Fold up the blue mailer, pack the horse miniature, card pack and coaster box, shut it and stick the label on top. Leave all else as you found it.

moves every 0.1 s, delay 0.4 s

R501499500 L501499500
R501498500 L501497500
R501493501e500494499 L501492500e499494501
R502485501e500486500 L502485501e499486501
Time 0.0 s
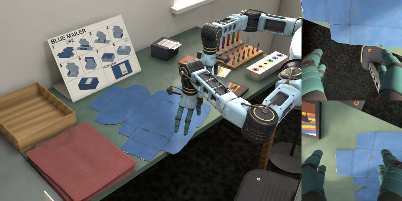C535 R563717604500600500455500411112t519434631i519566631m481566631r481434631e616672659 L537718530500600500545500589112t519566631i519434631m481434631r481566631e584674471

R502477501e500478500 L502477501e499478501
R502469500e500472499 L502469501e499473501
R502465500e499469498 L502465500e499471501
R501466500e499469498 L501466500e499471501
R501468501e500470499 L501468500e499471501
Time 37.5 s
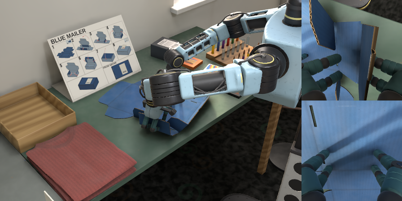C535 R525745598499600500451500413086t519448631i519551631m481550631r481450631e592664626 L508734546510598518452521415034t519525610i519475609m481475609r481526610e513643471

L521493537t500499499r500499499e499498533
Re501504498 L516496528e500501524
L508498515r500499500
L496494494t500500501
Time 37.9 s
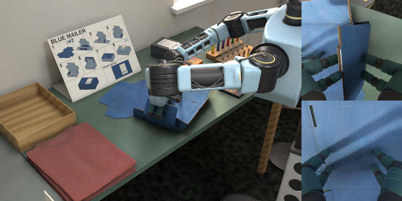C535 R525745598499600500451500413086t519448631i519551631m481550631r481450631e592664626 L514727558510598518452521415034t519525610i519475609m481475609r481525609e512639480

L485488474
L478479462
L475472458
L475466459e507482453
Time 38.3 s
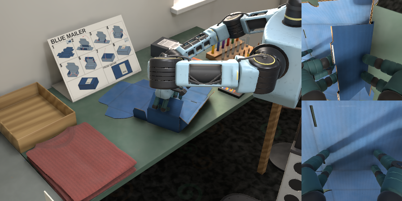C535 R525745598499600500451500413086t519448631i519551631m481550631r481450631e592664626 L518726564510598518452521415033t519525609i519475609m481475609r481525609e512639486

L478465463r500501500
L484472473
hold
hold
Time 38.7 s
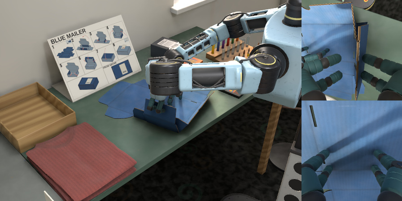C535 R525745598499600500451500413086t519448631i519551631m481550631r481450631e592664626 L512720553510598519452521415034t519525610i519475609m481475609r481525609e512636475

hold
hold
hold
hold
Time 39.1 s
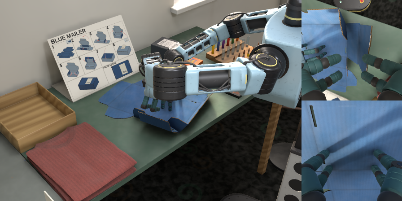C535 R525745598499600500451500413086t519448631i519551631m481550631r481450631e592664626 L507712545510598519452521415034t519525610i519475609m481475609r481525609e514632465

hold
R505491503 L509500517495500503500t500512509i500487510m500487510r500512510
R508471505499500500500t500504500i500493500m500496500r500504500 L518500533490500506500t500520519i500479521m500480521r500520521
R515455505496500502500t500509501i500484501m500487501r500512501 L527500547485500508500t500522519i500475520m500475520r500524520
R524447504492500505500t500514500i500476499m500478499r500522500 L533502551484500509500t500514511m500483512r500517512e496491580
R538456501484500509500t500519499i500471496m500472497r500528497 L534510550488500508500t500508504e501499576
R550467499477500513500t500502494i500496486m500499490r500503489 L533521548e506507570
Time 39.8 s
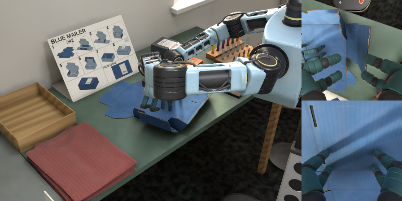C535 R525745599499600500451500413086t519449631i519551631m481551631r481450631e592664626 L507711545510598518452520415038t519527612i519473611m481473611r481527611e514632465

R557477498471500516500t500507483i500499482m500497481r500503481 L528533543
R561481498468500517500t500506482m500501483r500499483 L523543536
R562483497467500517500t500508486i500498489m500495487r500504488 L516551526
R562484496468499517500t500506492i500499495m500498494r500502495 L510558515
